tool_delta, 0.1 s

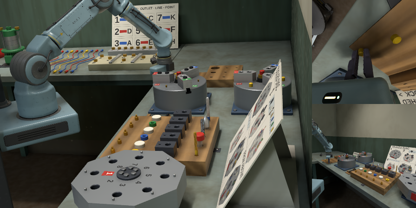R -9 605 1916, 0 100 0, 70 0 72, 13. Base. Camera 622, -3 35 94, 100 9 0

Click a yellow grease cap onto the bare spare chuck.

R498498485500500499488 B500500500
